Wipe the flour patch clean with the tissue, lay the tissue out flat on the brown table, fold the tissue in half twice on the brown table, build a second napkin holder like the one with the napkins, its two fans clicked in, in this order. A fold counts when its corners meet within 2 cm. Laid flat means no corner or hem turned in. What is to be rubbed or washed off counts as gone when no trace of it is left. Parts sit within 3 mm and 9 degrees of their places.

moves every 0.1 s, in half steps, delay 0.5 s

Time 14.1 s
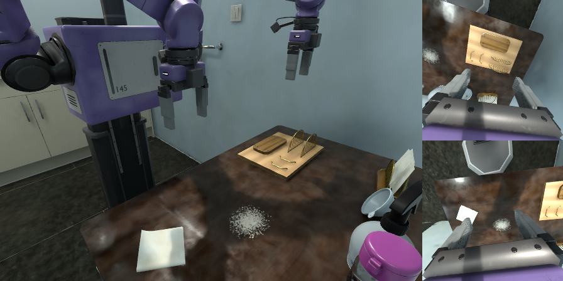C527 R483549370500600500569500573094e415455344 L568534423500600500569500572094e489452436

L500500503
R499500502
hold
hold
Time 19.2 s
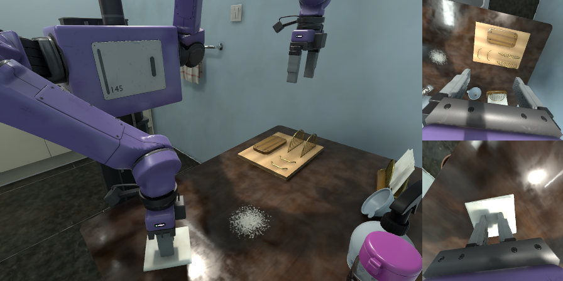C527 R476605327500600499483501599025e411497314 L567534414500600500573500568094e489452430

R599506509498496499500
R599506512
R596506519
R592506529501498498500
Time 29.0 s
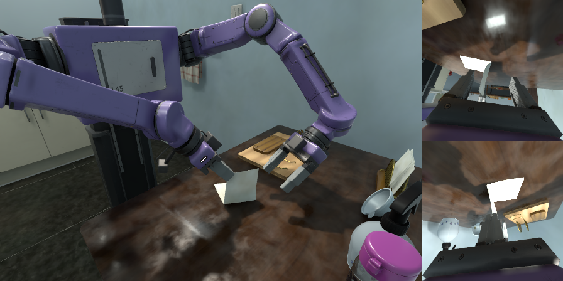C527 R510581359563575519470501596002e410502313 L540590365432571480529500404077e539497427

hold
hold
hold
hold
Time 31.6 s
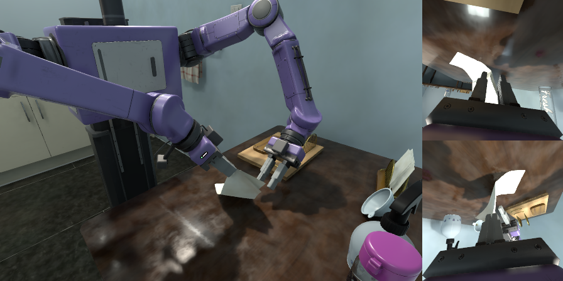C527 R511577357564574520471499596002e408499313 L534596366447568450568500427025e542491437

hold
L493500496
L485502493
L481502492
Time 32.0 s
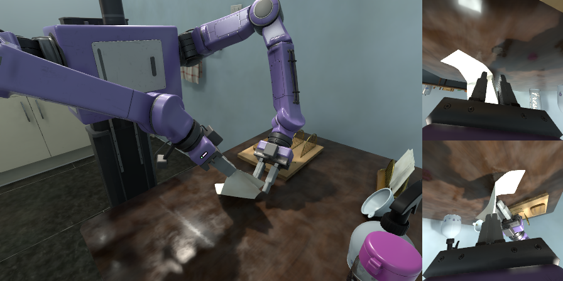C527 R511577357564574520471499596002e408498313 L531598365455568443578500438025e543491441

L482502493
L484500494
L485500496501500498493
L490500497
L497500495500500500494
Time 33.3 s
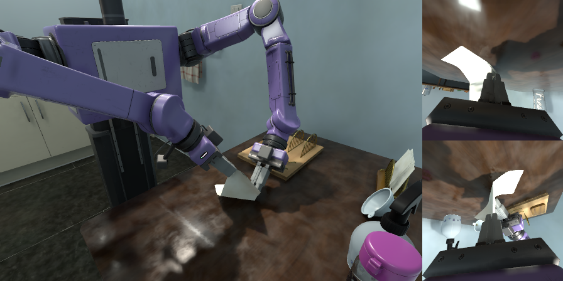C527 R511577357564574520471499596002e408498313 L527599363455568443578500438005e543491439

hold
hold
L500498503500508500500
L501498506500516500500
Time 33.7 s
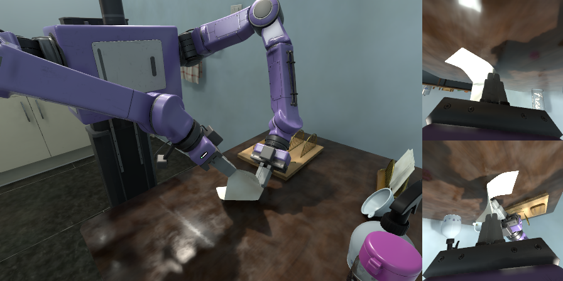C527 R511577357564574520471499596002e408498313 L528599362455568443578500438001e543491439

L502496507500522500500
L502496507500522500500
L501498506500516500500
hold
hold
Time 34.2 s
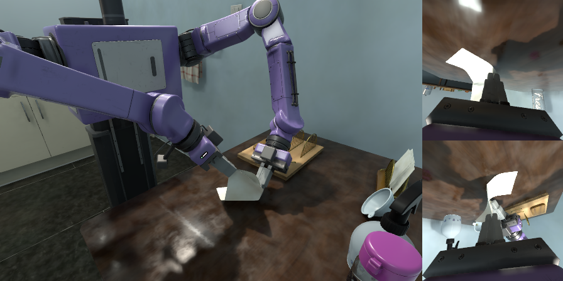C527 R511577357564574520471499596002e408498313 L528599362453568444577500436001e542491438

hold
R503510484516500506500e495512496 L501502498523492506500
R508520465532500511500e485542487 L501506496545486511500
R509528451547502515500e475584480 L502508491558482514500
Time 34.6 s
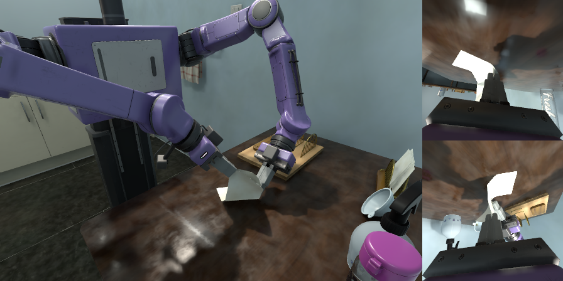C527 R511577357564574520471499596002e408498313 L529598363447568450569500428001e541492436

R510530446553502515500 L502508488558482514500
R508536452554500513500 L502508488554484513500
R506540458551498513500 L502508491551484513500
R506544464548500514500 L502510491551484513500
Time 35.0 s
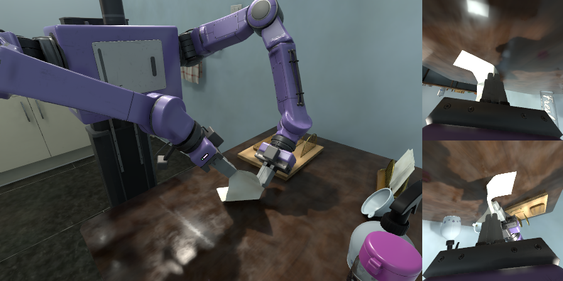C527 R511578356562575523471494595002e408499313 L529598363447570453570506429001e541491435

R505544465544500513500 L501510493550484512500
R504544470539500509500 L499510492547484512500
R502544473533500507500 L499508494545484511500
R501546480526500506500 L501508496544486510500
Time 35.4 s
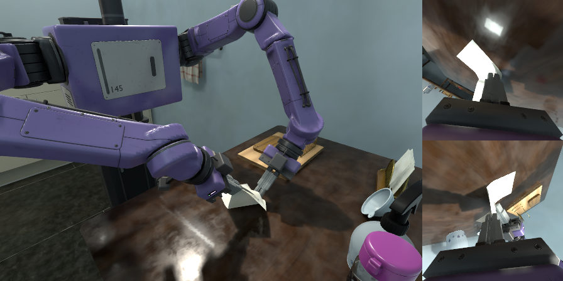C527 R513583347556570545474463589002e404515310 L529600361444579473575534444001e532490421

R500546484521502507500 L500508497541486510500
R498542490 L498508499538488510500
R497536495507500504500 L498508499532490508500
R497524497 L499504502521494507500
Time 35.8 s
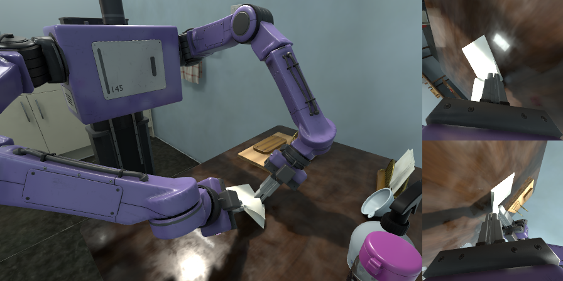C527 R513591341551560562477440576002e406530312 L529602360440579491576554464001e527497413

L500502500510496503500
hold
hold
hold
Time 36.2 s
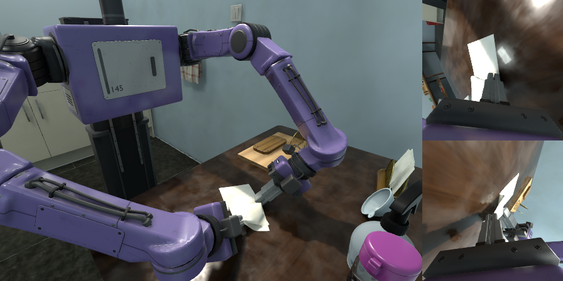C527 R513599338549554568479431569002e410537315 L529603359435576506575565484001e526507409

hold
R502500491 L502500494
R506500484 L503500487
R508500475 L507500479
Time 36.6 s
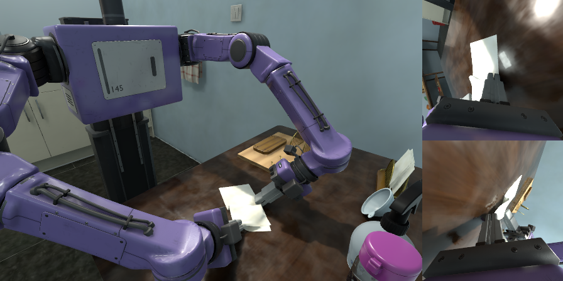C527 R513601338549553569479430568002e411539316 L529603359434574509574567491001e526513409

R508500471 L508500475
R508500471 L506500477
R508500475 L504500480
R506498484 L503500487
hold
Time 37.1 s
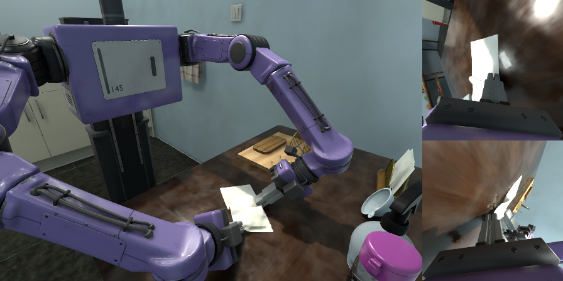C527 R514601336549553569479430568002e411539316 L530603358434574509574567491001e526514409

hold
hold
hold
hold
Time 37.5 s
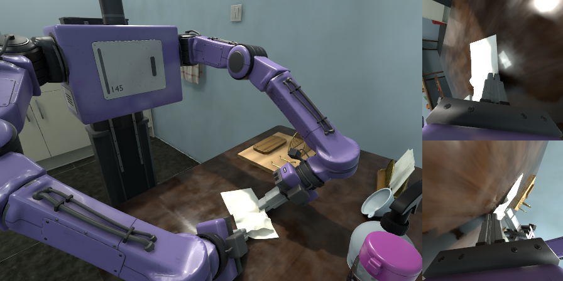C527 R515601331549553569479430568002e414539317 L531603354434574509574567491001e525520408

hold
hold
R499496504500500500515
R496492505
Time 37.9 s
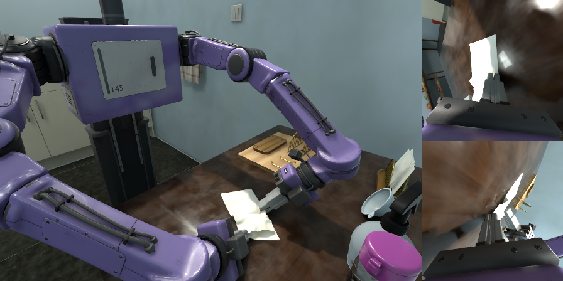C527 R515601331549553569479430568002e415539318 L531603353434574509574567490001e524522408

R488486493e481498492
R479484475498500499504
R475482467494492495500
R475478467486482491508 L498496499501500498500
R482470472477468484500 L497478497505498488500
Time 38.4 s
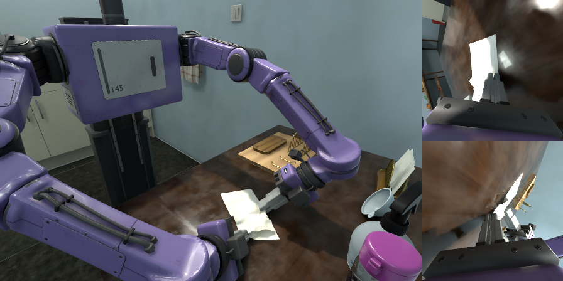C527 R515601331549553569479430568009e415539318 L531603353434574509574567490001e524522408

R483464473471460479508 L493460496508496478500
R485460475466454475500 L485444496510496469500e459380477
R484460472463452475508 L477442497511496465500e441382475
R484460472463450475500 L471442494512496463500e431394477
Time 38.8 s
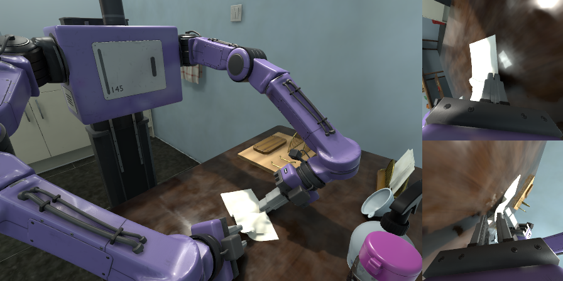C527 R512599328549554569478431569021e412539316 L531603353434574509574567490001e525522408

R486462473463450475508 L465446492513494462500e435406488
R487462471463450475500 L459452490513494462500e440420495
R489462473465454476500 L455460489514496465500e447438498
R491472480477468484500 L466474491509498476500e479462506
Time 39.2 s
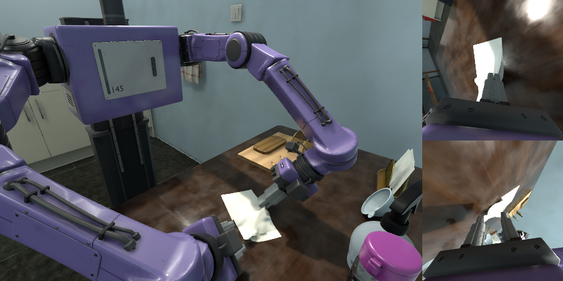C527 R509593323540560570456446572037e413535315 L530598353441580511580559494001e522510406

R495486491488484493500 L481488495505498488500e520486517
Le549502525
Le560510528
Le561516530
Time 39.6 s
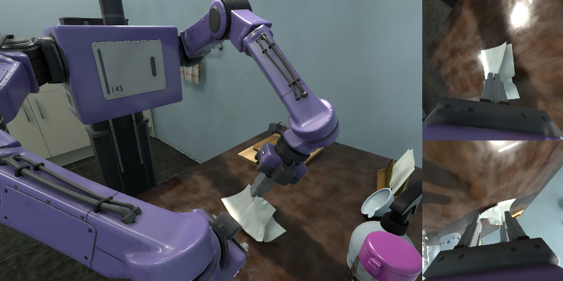C527 R507586318529569566429470563053e415529315 L524589351461591515592540501001e510492403

R497496497497496497508 L494496498501500496500e543512523
R492484488486482489500 L478490492504498485500e509498508
R491474480478468482512 L460484488508496475500e470482489
R491472477474466481500 L453484485508496471500
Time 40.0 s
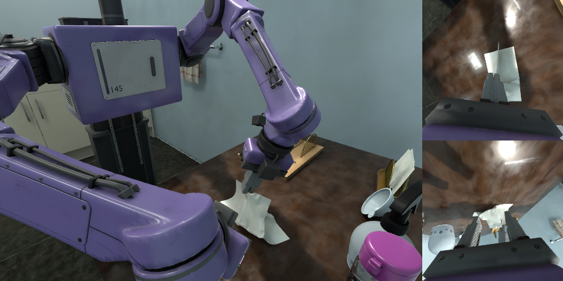C527 R505583315525574562418482555053e416527314 L519585350471594519596529503001e510487405

R491476482479472485500 L455490489509498474500
R496484489486484491500 L472496493506498484500
R500494497
hold
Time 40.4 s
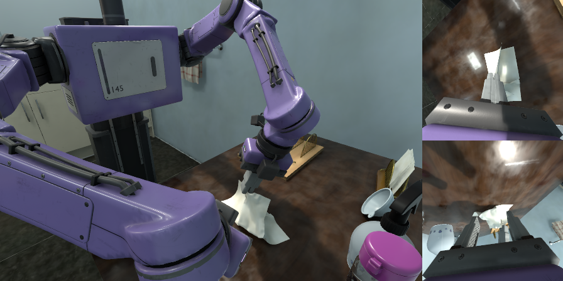C527 R505582315525575561416485553061e415526314 L518585350473594519596527504001e518489409

hold
hold
hold
R487500513496516505496
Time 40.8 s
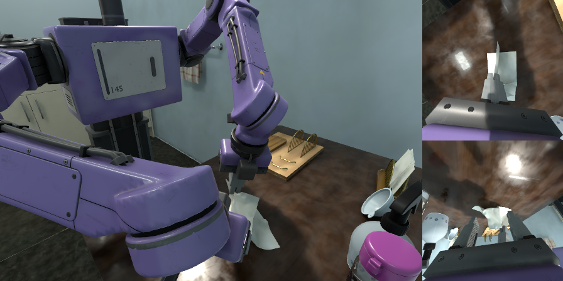C527 R504578312522581555408500538065e415523313 L511583348487596524599511506001e509486406

R474502528491534511490
R458504545486556517500e402472471 L500498500
R446504559483570520494e395464476 Le500498497
R440504567482578522500e405454484 Le498500499
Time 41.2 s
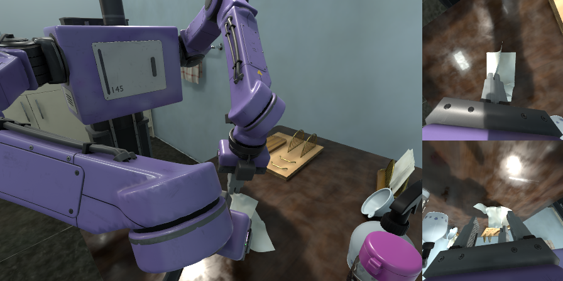C527 R504578312522581554407500537065e415523313 L511583348488596524599511507001e509486405

R439504571481580523494e427448492
R443504572483582524500
R453504573481582523500
R466504573486582514500
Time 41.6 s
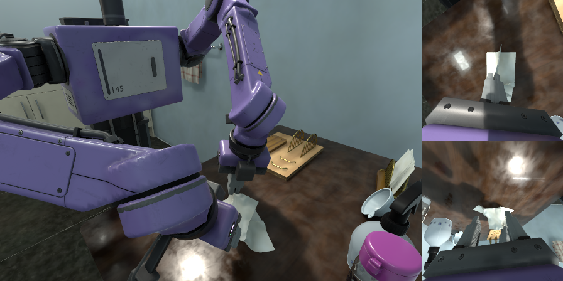C527 R500578315526585546415497553055e405520310 L511583348487596524599511507001e509486405

R479502576490584502500e522454508
R495502576495584491500e538466510
R508500579495584481497e557472513 L500500500
R518500579496584476500e582468520
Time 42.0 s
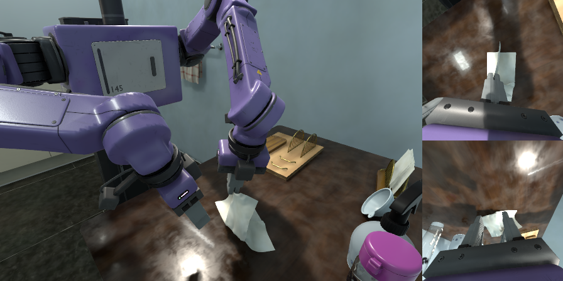C527 R490579327530593522450496586043e391512308 L511583347488596524599511507001e509486405

R525500583495586475500e608472529
R529500581496586473500e628468548
R531500579496586473500e640470566
R532502575496586473500e642472583
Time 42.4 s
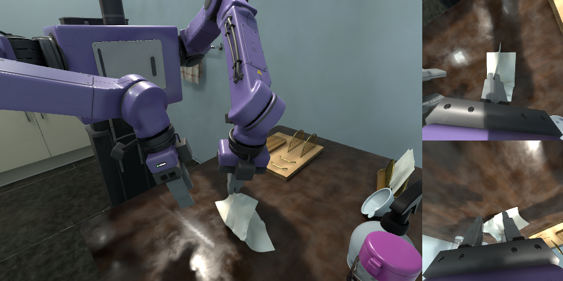C527 R486580340532595499498502600043e394503309 L511583348488596524599511507001e509486405

R539506569496584473495e641480603
R559520561495578475500e633498612
R578532553497570479500e620512619
R579536542498556483500e598494630
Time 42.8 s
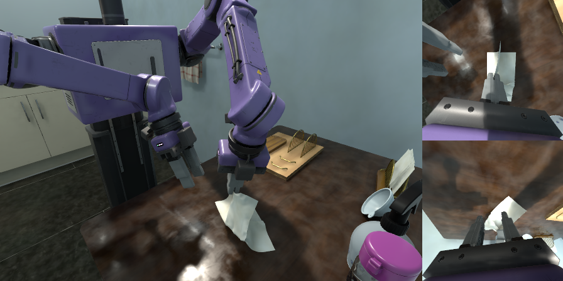C527 R490580354539589477547502588040e412498314 L511583348488596524599511507001e509486405

R568530530499540486500e571452649
R543516514499524492500e540444618
R520504504499510494497e517462568
R506500499
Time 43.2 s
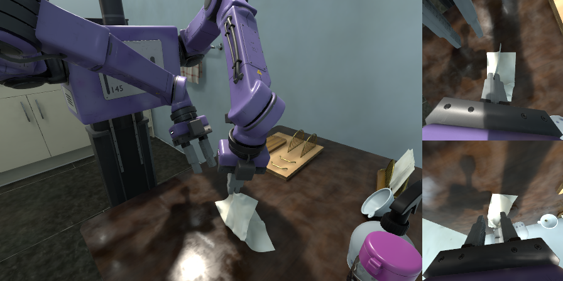C527 R497581366535582455583495555035e436494330 L511583348488596524599511507001e509486405

hold
hold
hold
hold
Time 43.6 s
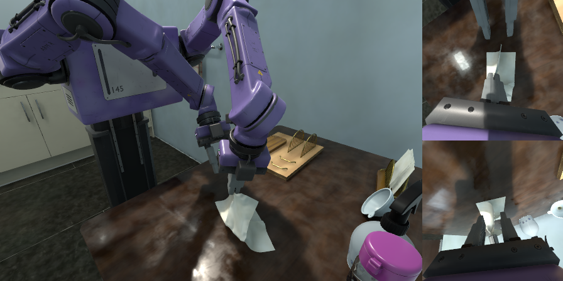C527 R509587372527579445595488530035e451489354 L511583348488596524599511507001e509486405

hold
hold
hold
R498512490500500500495e500516487
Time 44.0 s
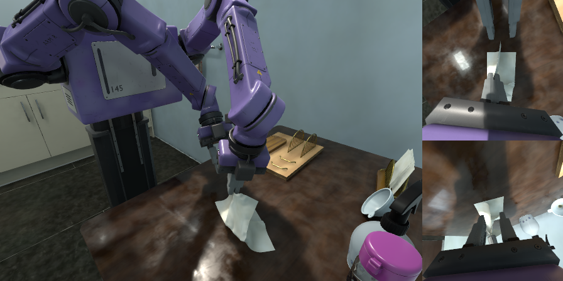C527 R510587371528579445595487529032e451487357 L511583347488596524599511507001e509486405

R497524482e501524480
R500532474e503536474
R506530477e503532477
R507520485
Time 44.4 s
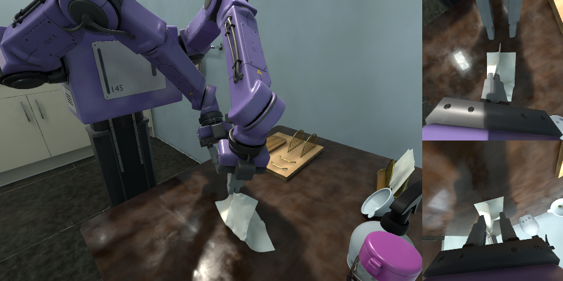C527 R510587372528579445595487529032e451487357 L511583348488596524599511507001e509486405

R504510493
hold
R500500500500500500474
R499500502
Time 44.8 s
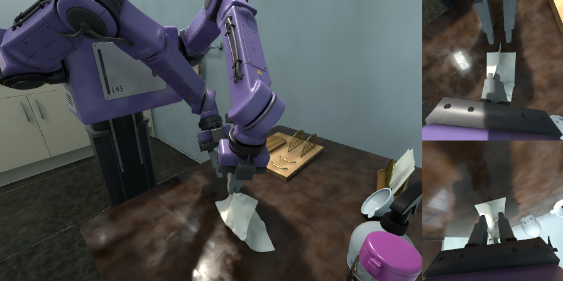C527 R509590369528579445595487529027e451491354 L511583348488596524599511507001e509486405

hold
hold
hold
hold
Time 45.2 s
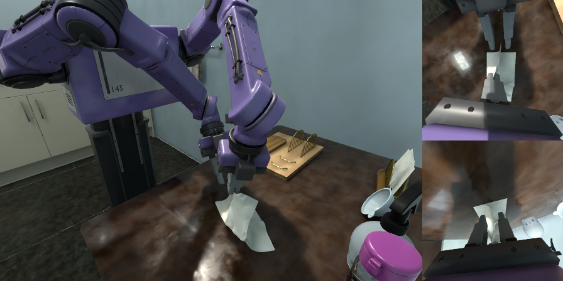C527 R510592367528579445595487529027e452494352 L511583348488596524599511507001e509486405

L500506500
L502512501500498500512
L503516500500492500500
L504516498500484500506
L504516498500476500500
L503514497500472500500
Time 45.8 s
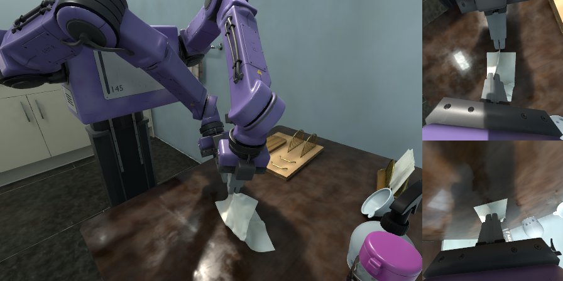C527 R510592367528579445595487529002e452494352 L511583348488596524599511507001e509486405

L501510498500478500500
L501504498
hold
hold
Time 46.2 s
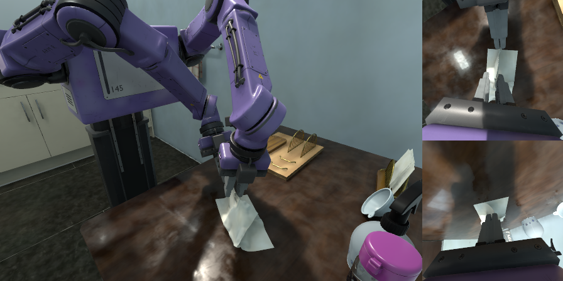C527 R510592367528579445595487529002e452494352 L511585347487596523599511511017e509487405

L499504494497488500500
L502508488493474502503
L504512483486458504500
L505512478485448506500
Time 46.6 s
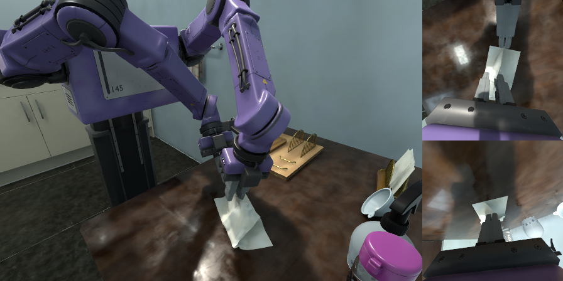C527 R510592367528579445595487529002e452494352 L512587347484596521596511524017e510488405

L508512478487444510500
L509512479492442516500
L512510482493442521500
L515510481497442523500
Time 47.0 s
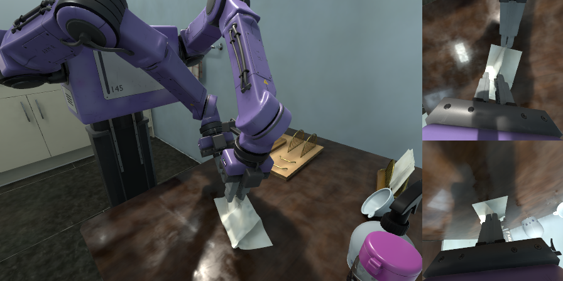C527 R510592367528579445595487529002e452494352 L512588346482597519595512530021e510488405

L518510481497442523500
L521510481495442522500
L524514481492442522500
L527516483491444521500
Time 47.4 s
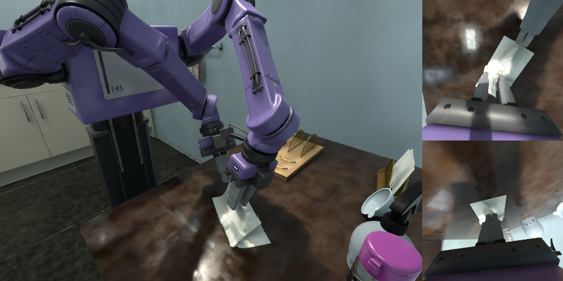C527 R510592367528579445595487529002e452494352 L513590343473596504580520557020e514488407

L525514485490452518500
L523512488491462514500
L515506491495476506500
hold
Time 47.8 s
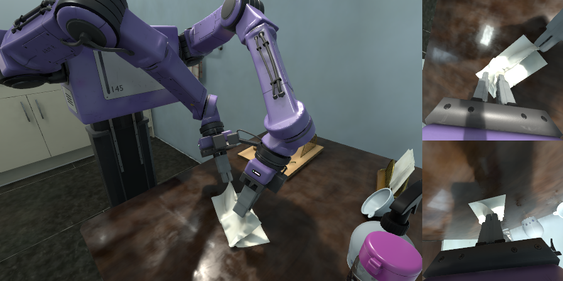C527 R510592367528579445595487529002e452494352 L516592339461592490551530580020e520491410

hold
hold
hold
L500500500499502502500
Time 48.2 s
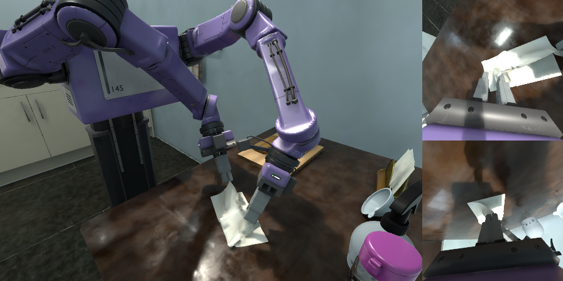C527 R510592367528579445595487529002e452494352 L520594336456586473522539590020e526494414

L500504500499506507500
L501506498500512513500
L503512497502520520500
L507514495502526525497
L508516496503528528500
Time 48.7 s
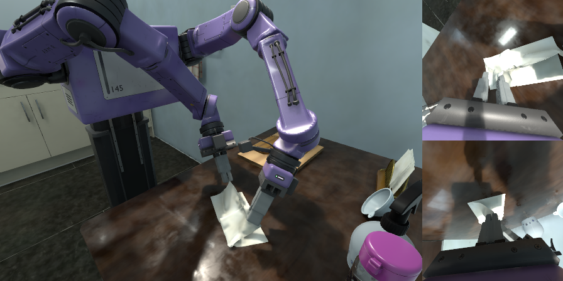C527 R510592367528579445595487529002e452494352 L521595336457585470516540590020e527494414

L508516496500528528500
L507512498501524524500
L504510501500518518500
L504506501501510511500
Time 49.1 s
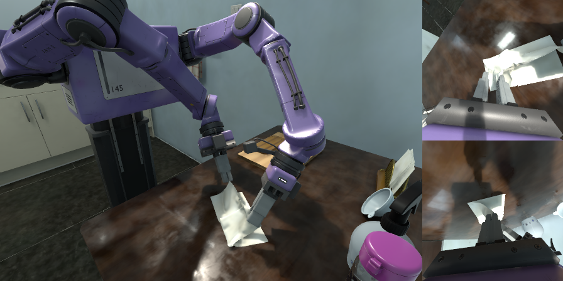C527 R510592367528579445595487529002e452494352 L521596336450582473520541589020e529499414

L502502501
hold
R500500500 L500498500498500499482
hold
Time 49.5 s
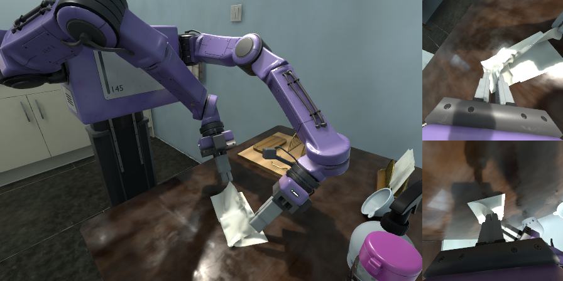C527 R510592367528579445595487529002e452494352 L523598335433573484527544586017e528518411

L500500500
hold
hold
hold
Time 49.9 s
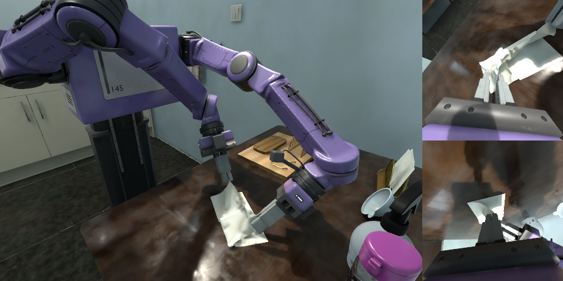C527 R510592367528579445595487529002e452494352 L523599335429569487529545585017e525527409

R500484500 L500480500500502500500
R502466501 L501458498
R502442501503500503500e480468486 L503432500499506494500
R499430504505496504500e474464478 L504414501499508489500
R496420505508492506500e464460468 L505404504499512479500
